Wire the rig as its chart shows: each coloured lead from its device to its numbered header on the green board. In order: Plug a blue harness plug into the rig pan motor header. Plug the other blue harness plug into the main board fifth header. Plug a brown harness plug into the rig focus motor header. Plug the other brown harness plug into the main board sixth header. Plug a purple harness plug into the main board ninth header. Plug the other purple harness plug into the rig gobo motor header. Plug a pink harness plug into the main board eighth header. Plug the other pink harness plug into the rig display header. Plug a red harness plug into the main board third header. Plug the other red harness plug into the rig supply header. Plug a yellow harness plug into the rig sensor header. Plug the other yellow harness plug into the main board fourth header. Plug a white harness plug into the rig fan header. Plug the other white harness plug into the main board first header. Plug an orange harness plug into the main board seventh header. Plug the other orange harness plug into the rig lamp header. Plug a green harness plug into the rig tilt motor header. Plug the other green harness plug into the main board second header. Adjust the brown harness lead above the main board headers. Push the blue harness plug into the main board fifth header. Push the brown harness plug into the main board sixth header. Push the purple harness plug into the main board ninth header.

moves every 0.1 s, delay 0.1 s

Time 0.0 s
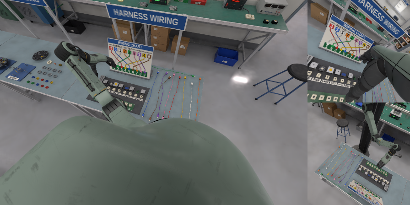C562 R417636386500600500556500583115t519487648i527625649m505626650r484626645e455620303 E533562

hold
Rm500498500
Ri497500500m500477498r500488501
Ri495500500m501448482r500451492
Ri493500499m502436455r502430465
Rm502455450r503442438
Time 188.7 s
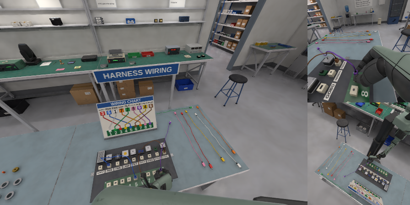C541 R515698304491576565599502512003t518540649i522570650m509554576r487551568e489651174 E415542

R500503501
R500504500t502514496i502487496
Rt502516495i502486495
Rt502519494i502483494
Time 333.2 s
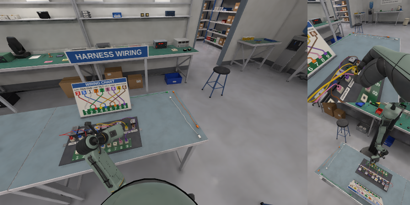C541 R437655355469578555589503545004t518539648i521570650m508554576r487551569e480662259 E494542

R499500500 B472501458
B478501467
B484501476
R499501501 B491501487
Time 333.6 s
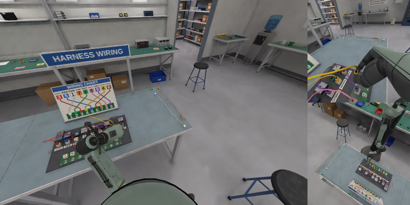C541 R437655355469578555589503545004t518539648i521570650m508554576r487551569e480662260 E494542

hold
hold
R499500500
hold
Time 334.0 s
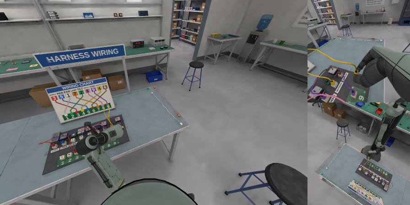C541 R437655355469578555589503545004t518539648i521570650m508554576r487551569e480662259 E494542

hold
hold
hold
B500500500
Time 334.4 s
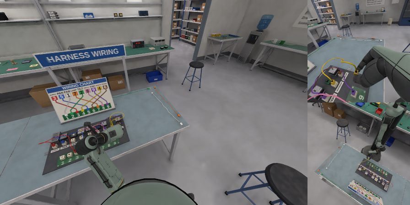C541 R437655355469578555589503545004t518539648i521570650m508554576r487551569e480662259 E494542

hold
hold
E503499
E520493
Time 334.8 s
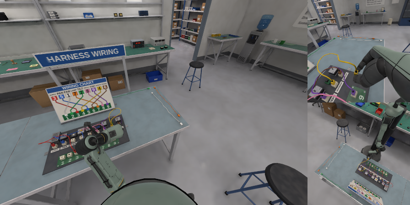C541 R437655355469578555589503545004t518539648i521570650m508554576r487551569e480662259 E494542

E548483
E578472
E593467
E587469
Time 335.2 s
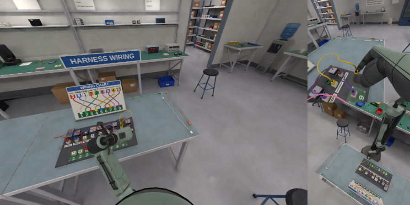C538 R459656363479578559595503530004t518539648i521570650m508554576r487551569e486663262 E504539

E560479
hold
hold
hold
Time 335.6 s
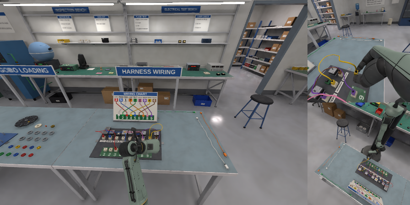C532 R502659369497578563600503500004t518539648i521570650m508554576r487551569e497666264 E521532

hold
hold
hold
R487500502500497500500
R472499504500494500500
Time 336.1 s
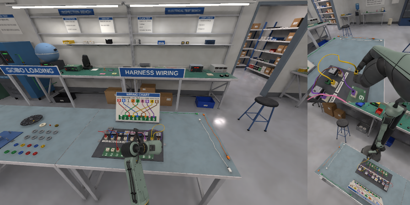C532 R504659369498578563600503499004t518539648i521570650m508554576r487551569e498666264 E522532

R456499505499492500500
R445499507498489499500
R440500508498488499500
R439500508498489499500t500509498i502491497r500501499
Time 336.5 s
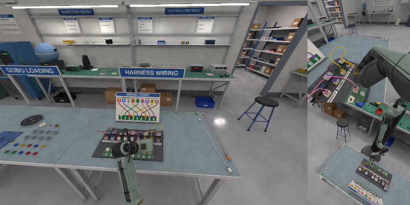C532 R486659371492579561599503511004t518539648i521570650m508554576r487551569e492665266 E522532

R439503508497489499500t500510497i502489496
R440508508495489498500t501512497i502488496
R449520507494491497500t502514496i502487496m500500499
R462530505495494497500t502515495i502486495
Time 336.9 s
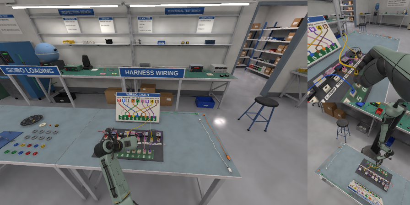C532 R459660375485582555596500526003t517539648i522569650m508554577r487552568e482660272 E522532

R479531502t502516496i502485495
R494526500499498500500t504516496
R501515500
Rt504514496i502486495
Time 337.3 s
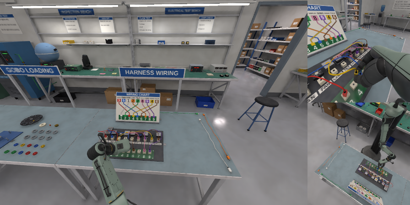C532 R448673376485585550595498532003t517540649i522569650m508554576r487552568e479660272 E522532

R500501500500500501500t503509498i502490497
Rt502508498i501492498
Rm500500501
R501499500
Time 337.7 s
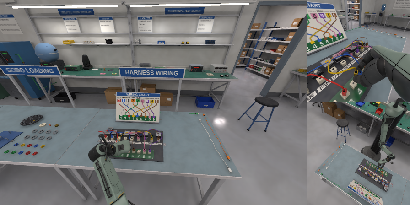C532 R448674376484585550595499532003t518540649i522569651m508554576r487552568e479660271 E522532

Ri501491497
hold
R499501500
R495505500501500501500
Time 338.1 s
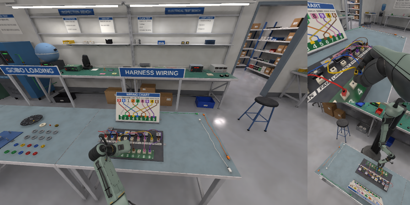C532 R448674376484585550595499532003t518539649i521569651m508554576r487552568e479660271 E522532

R491510499501499501500
R491512499501499502500
R494512500502499502500
R497509500
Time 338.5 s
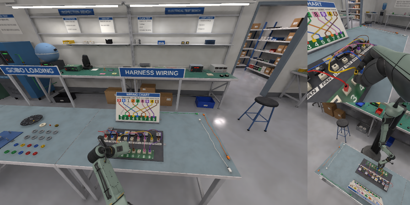C532 R445678376482584551594501533003t518539649i521569651m508554576r487552568e479660270 E522532

R500506500
R501505500
R502505501
R502504501
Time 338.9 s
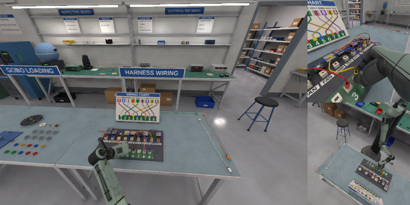C532 R444681376481583552594501533003t518539649i521569651m508554576r487552568e480661269 E522532

R501503500
R500504500t502511497i502490497
R500504501t502512497i502488497
Rt502514496i502487496m500500499
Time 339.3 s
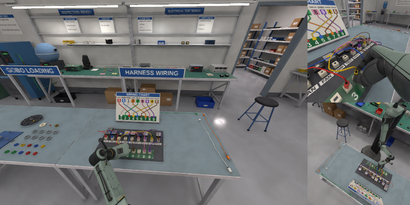C531 R445682376481583552594501533003t518539649i522569650m508554576r487552568e480661269 E522532

R500503501t502515496i502485495
Rt503517495i503484494
Rt503518495i503483494
Rt503520494i503481493
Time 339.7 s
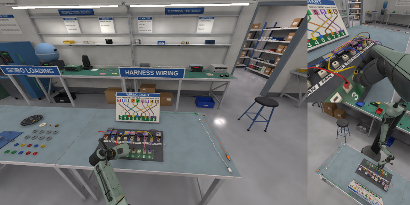C531 R445682376481583552594501533003t518539649i522568651m508554576r487552568e480661269 E522532

R500504501t503524492i503477491
R500506501t503525491i503476490
R500508501
R499509501
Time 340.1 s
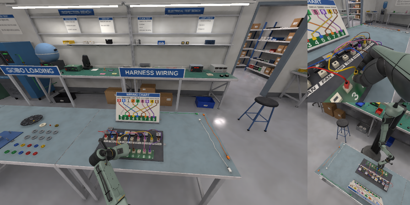C531 R445683377481583552594501533003t518540649i521568651m508554576r487552568e480661269 E522532

R500511501
R500512501
R500512501
hold
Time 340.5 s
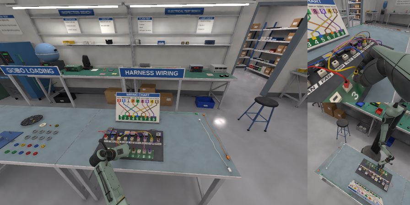C531 R444684377481583553594501533002t518540649i522568651m508554576r487552568e480661269 E522532

R500507501
R500505501
R500503501
R500502501
hold
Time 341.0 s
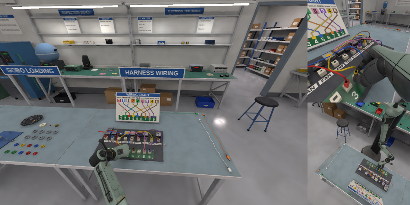C531 R445684376481583552594501533002t518540649i522568651m508554576r487552568e481661269 E522532

hold
Rt503522493i503479491m500500501r500500501
Rt503513496i502489495m500498504r500498505
R500502500t502503499i500500499m500499507r500497509
Rt502499500i500504500m500499507r500499508
Ri499504500m500500505r500499507
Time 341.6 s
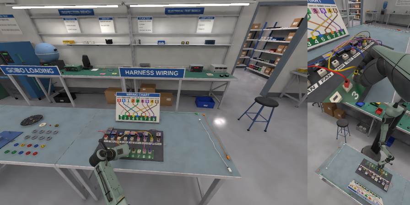C532 R445684376481583552594501533002t518540648i522570650m508553580r487550573e481661269 E522532

Ri499504500
Ri499504500m500500503
Rt501501500
R503496497i499504500m499500503
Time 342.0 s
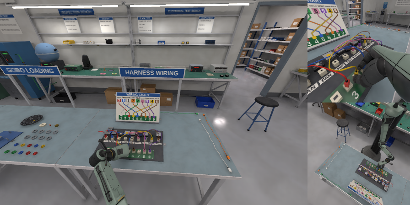C532 R444684376481583552594500533005t519539649i521572650m508553585r487549580e480661269 E522532

R505485492m499500503
R507469486t500501500i499504501
R507454483i500501501
R515452481501500500500i500499500
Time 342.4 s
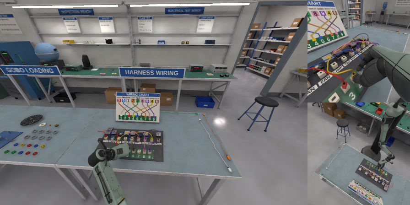C532 R446677373481583552594501533006t520539649i521575650m508553589r487549580e481662267 E522532

R529460479502500499500i500498500
R544474478502500498500i500498500
R553486478502501497500
R556494478502502496500
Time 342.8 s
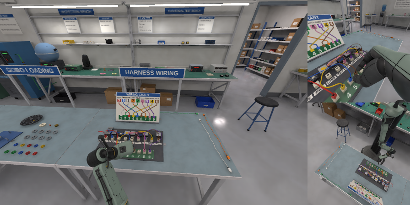C532 R458660364482582554594499534005t520540649i521574651m508553589r487549580e486664263 E522532

R557498478501503494500
R555500478499503493500
R553501479499504493500
R545500483499504494500
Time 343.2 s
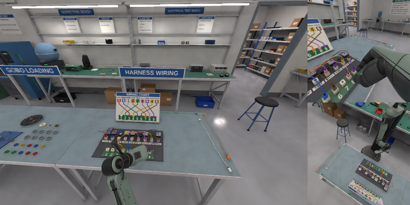C532 R483658354489583555595492531004t520540649i521573651m507553589r487549580e497669252 E522532

R532500488499503496500
R519501493499503497500
hold
R501500499
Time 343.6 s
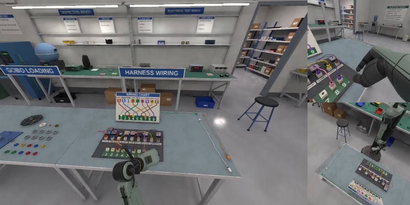C532 R498658348496584554595487527004t520540649i521573651m507553589r487549580e503670245 E522532

hold
hold
hold
hold
R500496500e500495500
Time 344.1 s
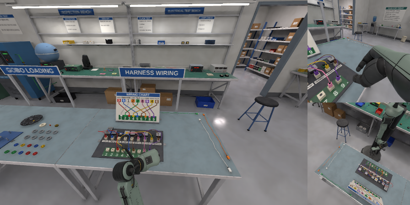C532 R498658348498584554595486526004t520540649i521573651m507553589r487549580e503670245 E522532

R500488500e500487500
R500480500e500481501
R500475500e498479503
R500475500e498479503
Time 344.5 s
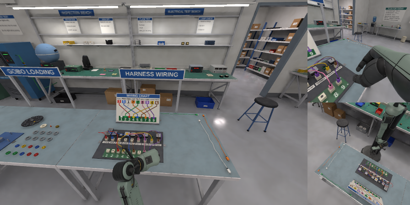C532 R498658348498584554595486526004t520540649i521573651m507553589r487549580e503670245 E522532

R500478500e499479501
R500480500e500479500
R500480500e500480500
R500484500e501481497
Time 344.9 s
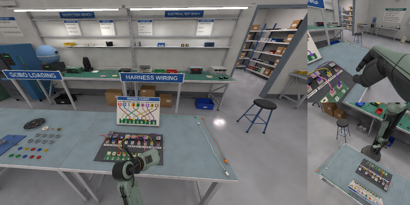C532 R498657348498584554595486526004t520540649i521573651m507553589r487549580e502670246 E522532

R500491500e502485496
hold
hold
hold
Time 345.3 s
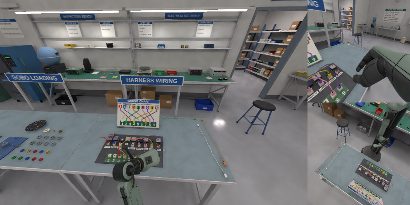C532 R498659348498584554595486526004t520540649i521573651m507553589r487549580e503670245 E522532

hold
hold
B503500505
B511500517
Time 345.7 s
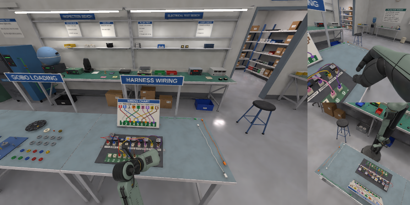C532 R498658348498584554595486526004t520540649i521573651m507553589r487549580e503670245 E522532

B521501531
R500502503 B529501543
B534501549
B535502552
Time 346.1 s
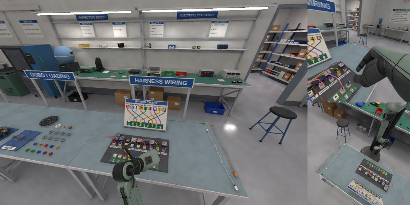C532 R498659348498584554595486526004t520540649i521573651m507553589r487549580e502670243 E522532

R499499499500499500500 B533502550
R499499499 B528501541
R500499499500500500500 B520501529
B511500516
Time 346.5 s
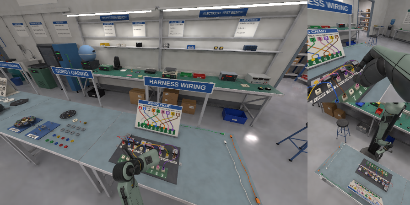C532 R498659348497584554595486527004t520540649i521573651m507553589r487549580e503670243 E522532

R501499498
hold
hold
hold
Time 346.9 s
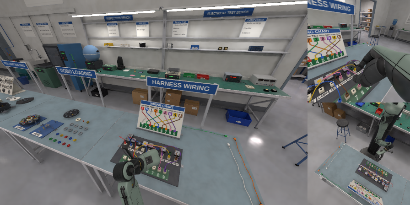C531 R498658348497584554595486527004t520540649i521573651m507553589r487549580e503670245 E522532

hold
hold
hold
hold
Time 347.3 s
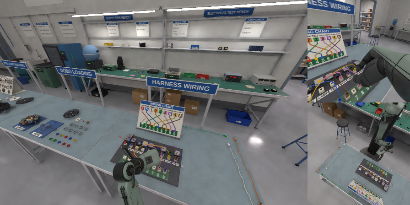C532 R498659348497584554595486527004t520540649i521573651m507553589r487549580e503670245 E522532

hold
R502501500
R512503496499501498500
R525505490497503496500
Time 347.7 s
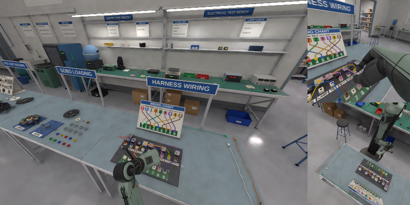C532 R499659347498584554595486527004t520540649i521573651m507553589r487549580e503670244 E522532

R539507485495505494500
R549509481493507493500
R553511480492508492500
R555512479491509492500
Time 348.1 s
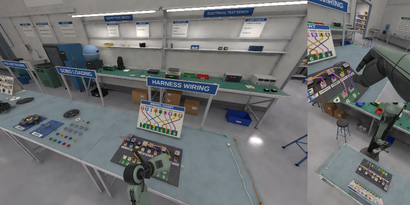C532 R518663340509588546596479521004t520540649i521573651m507553589r487549580e506670238 E522532

R556512479490510492500
R556511480490511493500
R556511480489512493500
R556512480489513493500
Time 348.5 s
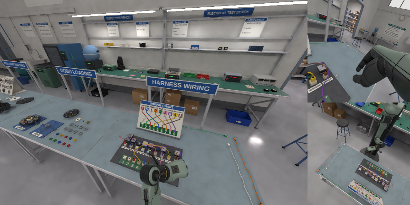C532 R543668330524592530596472510004t520540649i521573651m507553589r487549580e508670233 E522532

R556512481489513494500
R557511481488513496500
R557509481488513496500
R558509481488513497500
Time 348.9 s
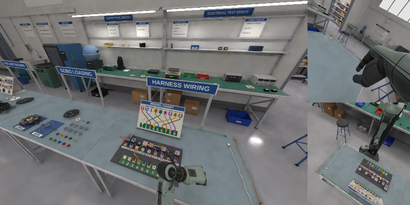C532 R569673320533594508594467498004t520540649i521573651m507553589r487549580e507670237 E522532

R559508481488513498500
R559507480487513499500
R559507481487512500500
R559507481486511501500
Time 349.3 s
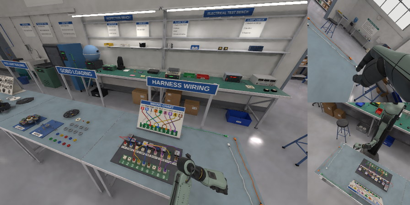C532 R594677310533593483593465486004t520540649i521573651m507553589r487549580e512670247 E522532

R559509481485510502500
R559512482485509504500
R555513483485508506500
R550513485485506508500
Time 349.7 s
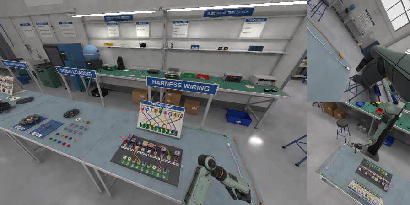C532 R620682300522588459592467480004t520540649i521573651m507553589r487549580e525666260 E522532

R545513487486505508500
R539512489487504508500
R535512491488503509500
R531512492489502510500
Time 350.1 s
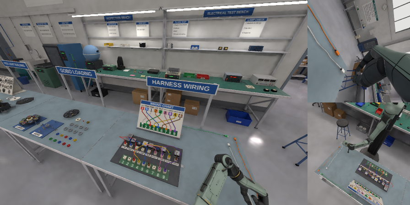C532 R637687293506579439595476479004t520540649i521573651m507553589r487549580e541658270 E522532

R526512493490501509500
R522512495490501509500
R517513497491501509500
R513514498493500508500
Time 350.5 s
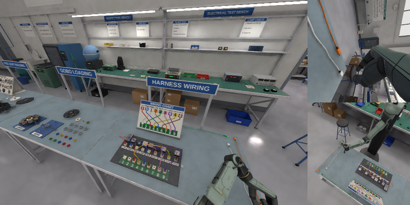C532 R648693290493568427597487479004t520540649i521573651m507553589r487549580e555648278 E522532

R507516498496500505500
R503517500499500502500
R500512500
hold
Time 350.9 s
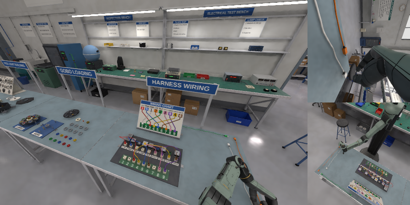C532 R650700289487563423597493478004t520540649i521573651m507553589r487549580e563640283 E522532

hold
hold
hold
R499508493501500501500t500498500i500502500
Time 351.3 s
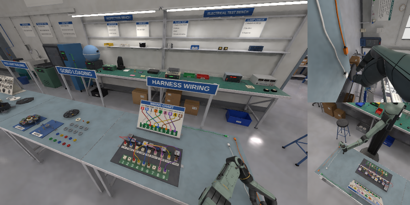C532 R650700289488563424597493479004t520540649i521573651m507553589r487549580e563640283 E522532

R498515486501501502500t499495500i499504500
R498519485502502501500
R499520489502501501500t500497500
R499518494
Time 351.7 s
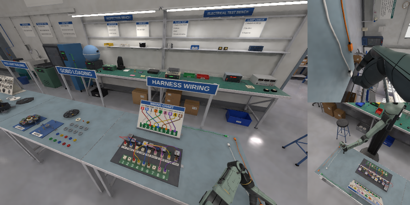C532 R649707284485565425597495477010t519535649i521576650m507553589r487549580e563642280 E522532

R500513498
R500507500
hold
hold
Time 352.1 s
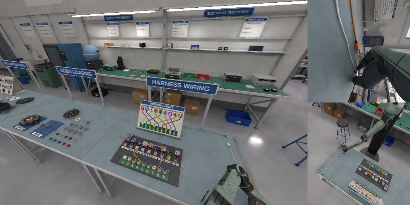C532 R649711283485565425597496477011t518535649i521576650m507553589r487549580e564640281 E522532

hold
R500501500t501504500i501495500
Rt501505500i501494500
Rt501506500i501493500
Rt501505500i501491499
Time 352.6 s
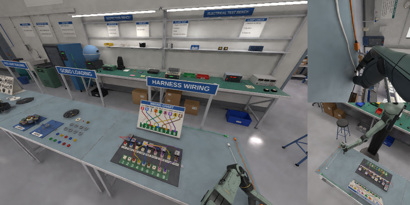C532 R649711283485565425597496477008t518537649i521575651m507553589r487549580e564640281 E522532

Rt501505500i501491499
Rt501502499i501493498
Rt502508497i502489496m500500498r500500498
Rt502514495i503483494m501500496r500500496
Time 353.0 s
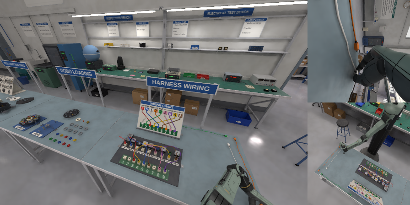C532 R650711283485565425597496477003t519540649i521571652m507553589r487549580e564640281 E522532

Rt502516495i503482494
Rm500500496r500500496
Rm500500496r500500497
Rm500500496r500500497
